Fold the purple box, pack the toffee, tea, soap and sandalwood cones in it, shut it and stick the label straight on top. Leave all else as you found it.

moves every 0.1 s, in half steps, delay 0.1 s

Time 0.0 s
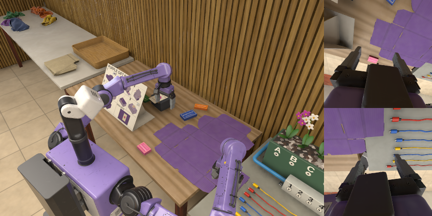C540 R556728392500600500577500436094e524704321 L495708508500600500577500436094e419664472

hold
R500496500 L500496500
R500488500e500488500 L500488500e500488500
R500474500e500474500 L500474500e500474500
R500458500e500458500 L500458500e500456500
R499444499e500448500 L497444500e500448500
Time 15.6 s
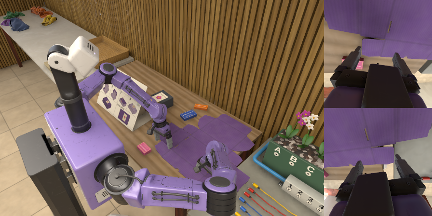C540 R542748413486598515565520426094e529657333 L490748472513598486565481426094e416660518

hold
hold
hold
hold
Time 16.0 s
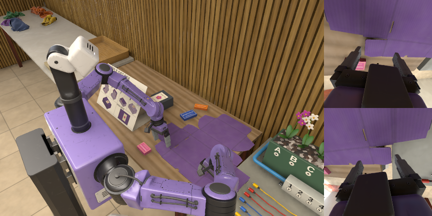C540 R543749412485597517564523427094e529658331 L489749473515597483565478427094e414661519

R503516497506500503500 L499516501494500494500
R506532494511500509500 L499532504490500490500
R503544497513500510500 L501544501487500490500
R499544504508500509500 L506544497490500493500
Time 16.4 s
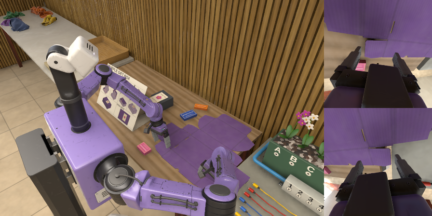C540 R543752412482596521564528428094e529660330 L489752473518596479564472428094e412664520

R491532511 L510532490
R487516515 L512516486
R487492515 L513492485
R486472514 L513472485e509492497
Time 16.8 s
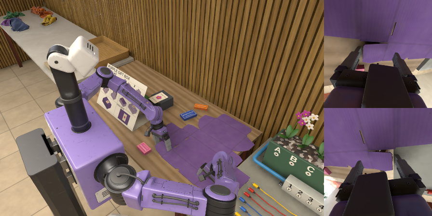C540 R542756414480595522563530428094e529662332 L491756472520595477563470429094e413666519

R483456517 L516456482e509488497
R480448522 L519448476
R471444531503500503500 L528444468497500497500
R467446538504500504500 L533446462496500496500
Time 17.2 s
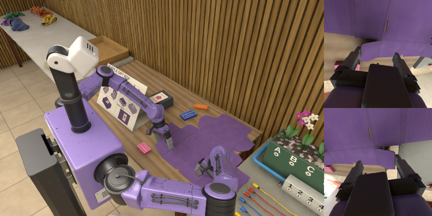C540 R539749416480595522563530428094e529659332 L493750469520595477563470429094e414664519

R461452543506500506500e501488507 L539450457496500496500
R458460546507500504500 L542460454494500494500
R465476539507500504500 L535476461494500494500
R475490529508500506460 L525492471492500491460
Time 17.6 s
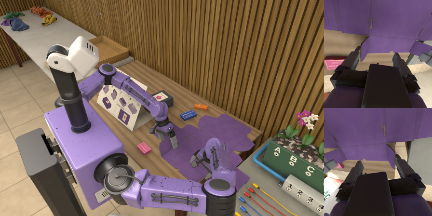C540 R533742423478594525562533429094e529657334 L499742462522594475562467429094e419661517

R483508519510500510460 L516508482490500490460
R487520515511500512460 L512520486487500490460e490534504
R481528521510500510463 L519528479490500493463
R475532529 L525532471
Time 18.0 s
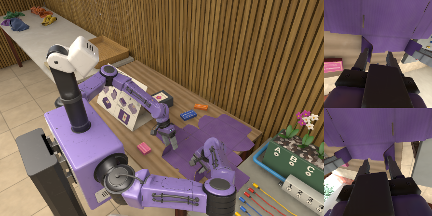C540 R530743426473592530560540431040e530658335 L502743459526592470561460431040e420663516

R472536532 L529534467
R473540529 L528538468
R477542525 L523540475
R481540521 L519540479
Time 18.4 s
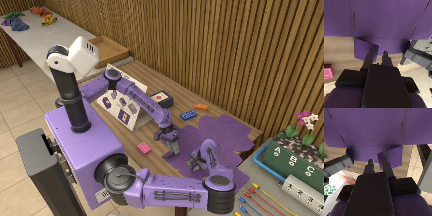C540 R526749431472591531560542432028e531661339 L506749454527591469560458432028e425667513

R487536515 L513538485e519528485
R490530510 L509532489
R494520506
R497506503499500499500 L501506499
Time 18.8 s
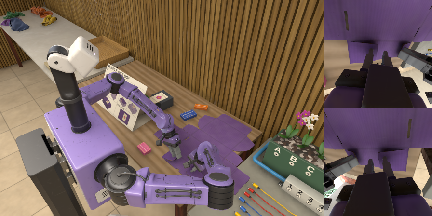C540 R524755434472591531560542432028e531663344 L509755451527591469560458432028e429671511

R504480493496500496500e499492493 L493480507504500501500
R514456483492500491500 L486456517510500507500
R529440467485500484500 L471440533517500514500
R541438453478500480500e496460487 L458438546522500520500e490436510
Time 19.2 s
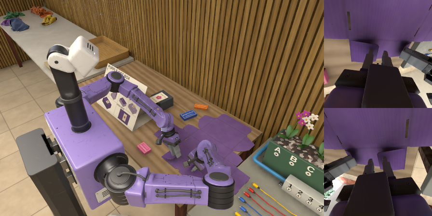C540 R525751432474592529561539431028e531662343 L507751453526592471561461431028e429669511

R555454439471500475500e493446487 L445452561528500526500e487440510
R561472430468500472500e493452493 L438472568531500529500e493448504
R554496440472500477500e496466501 L445498561528500526500e497464500
R539516454479500481472e499486504 L458516546521500519472e501482499
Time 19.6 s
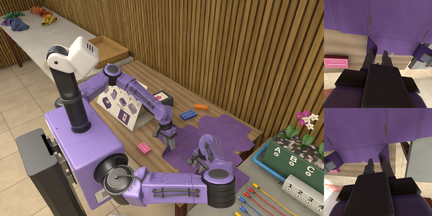C540 R534744422489598513565517426028e530653340 L498745463512598487565482426028e426658512

R525520474 L475518526
hold
hold
R500510497 L500506500
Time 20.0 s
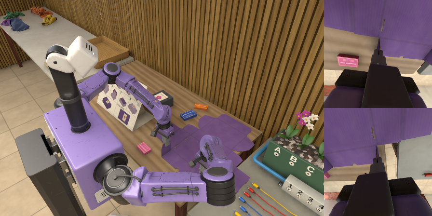C540 R537745419493599508566510425002e530652341 L495746467507599492566489425002e427657512

R492508491 L493506493
R481508483 L483504483
R464508468 L467504468
R451508458 L453504457e494494503
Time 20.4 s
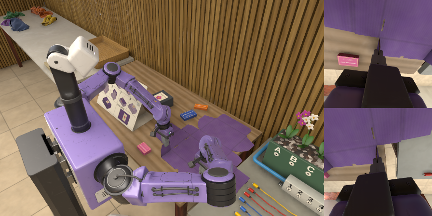C540 R536746417494599508566510425002e530652340 L494746466507599492566489425002e426657512

R443508449 L444504448e494494503
R440508449 L444504448e494494503
R449508455 L451504455e496494501
R458508465 L461504465e497494500
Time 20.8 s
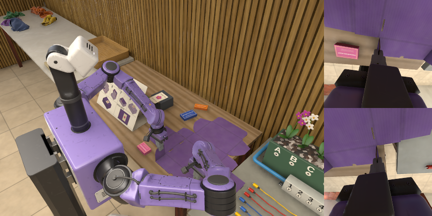C540 R528745410494599508566510425002e528651333 L485746458507599493566490425002e425655513

R474508478 L475504477e500496500
R483508488499500501526 L488504487499500501526e501498499
Le503502500
R496506499e500506497
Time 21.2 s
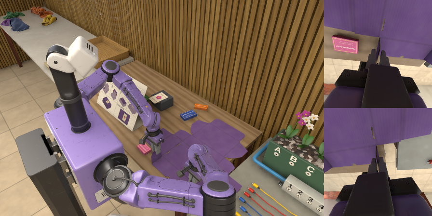C540 R524746406493599507566510425025e527651328 L481747455507599492566490426028e425654513

Re500504497 L500498500500500500500
R501494499500500500540 L500494503500500500540
R513464499500500500540 L500464514501500499540
R531440503500500500537 L508440531500500500537
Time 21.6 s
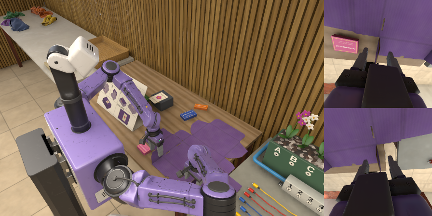C540 R524745406493599507566510425068e527651328 L481745455507599492566490425068e425654513

R567438527499500499500 L534440564501500501500e470472512
R601458556 L565458593503500503500e489496505
R626480579497500497500 L591482615e507516499
R638496592497500497500 L606496625503500503500e524522491
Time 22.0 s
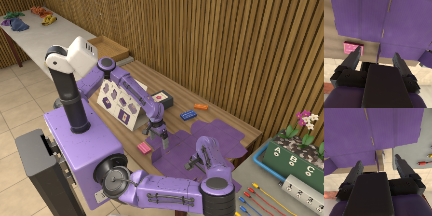C540 R535737411494600507566509425094e527648330 L487738465506600493566491425094e421651514

R641502595497500497500 L611504630503500503500e533528485
R641506595499500496500 L609504628504500501500e543534478
R634514593499500496500 L604514622504500501500e556540469
R623526584499500496500 L595526614504500501500e560548462
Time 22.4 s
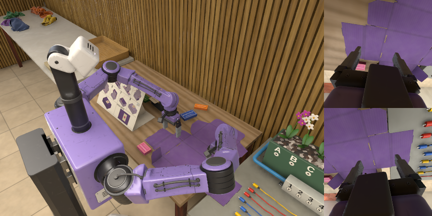C540 R557738426495600504566507425094e531650348 L505738485504600494566493425094e426655512

R589546564 L570544585
R553558538 L544556552503500500500
R524546516 L519546523
R508526503
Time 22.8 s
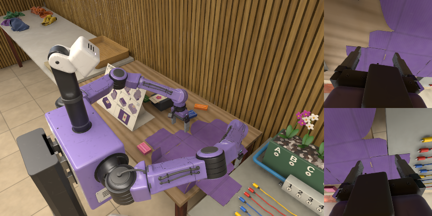C540 R572745436495600503566506425094e530661368 L516746499503600495566495425094e435664506

hold
hold
hold
hold
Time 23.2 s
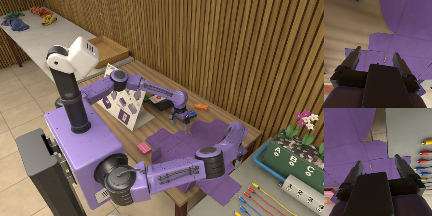C540 R572747436496600504566505425094e530662369 L516747499503600496566495425094e435664506

R500526506 L506526497
R498552510 L510552496
R497568511 L511568495e520546478
R497568511 L509568495e515546480
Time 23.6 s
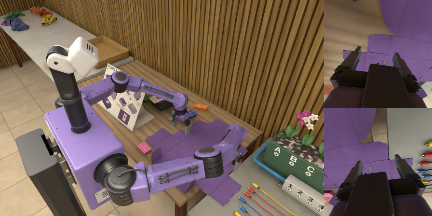C540 R572751436496600504566506425094e529664370 L517751498503600496566495425094e437666505

R496556507 L506554494
R494542506 L503542494
R493524507 L506524492
R491512511 L509512489
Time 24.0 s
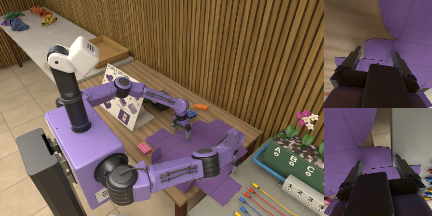C540 R571760438496600504566505425094e527670375 L518760498503600496566495425094e439673501

R490504513 L513504488
R488504514500500500500 L513504488
R491498511 L512498489
R493492510 L509492492
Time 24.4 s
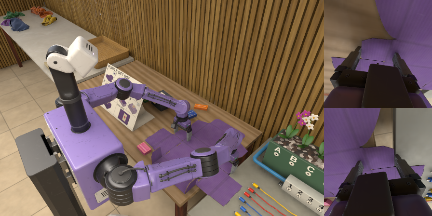C540 R570761439497600503566504425094e527670376 L519761496503600497566496425094e441673500

R493484510e503498492 L509486492
R491476508e504492490 L507478490
R488470511 L507470487
R487466512 L509464486
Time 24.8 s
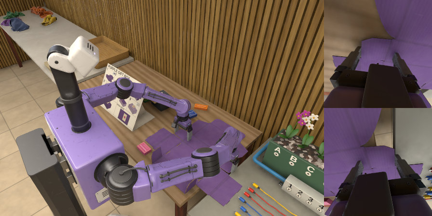C540 R570758439498600503566503425094e528669375 L520758496502600497566497425094e441672500

R484462515 L512460483
R483460519 L515458480
R478460524 L519460476
R480466522504500504500 L519464476e504488496
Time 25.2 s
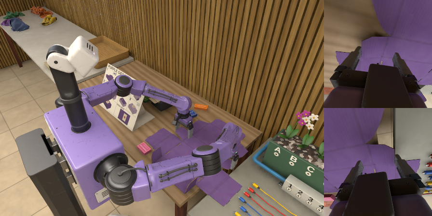C540 R568751441498600502566503425094e528664374 L521752495502600498566497425094e441668500

R491476511508500509500 L509474489490500493500e484494515
R504486496515500513500 L494486503485500487500e464502537
R520496478522500520500 L480496522478500480500
R529500467525500520500 L470502532476500478500
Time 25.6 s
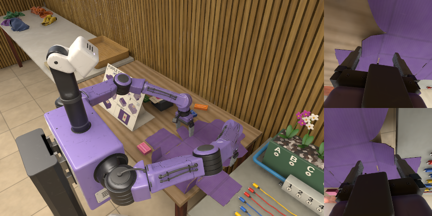C540 R568748442494600507566509425094e528663373 L522748494506600493566491425094e440667501

R526502469519500517500 L474502531481500483500
hold
hold
hold
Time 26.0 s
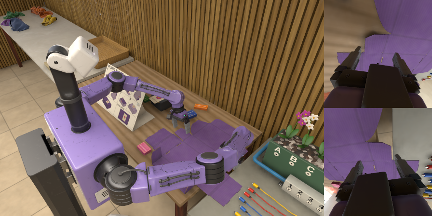C540 R571748437485598516564522427094e530666367 L518749498515598484565478427094e431668509

hold
hold
R501514496506500503500 L497514503494500494500
R503532494511500509500 L497530503490500490500
R501544499513500510500 L500544500487500490500
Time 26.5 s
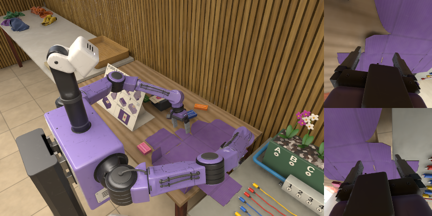C540 R572749437485597517564523427094e530667367 L518749498515597483564477427094e430669510

R496546507 L506544497490500493500
R491532511504500504500 L510532490
R488514514 L512514486
R486492514 L513492485
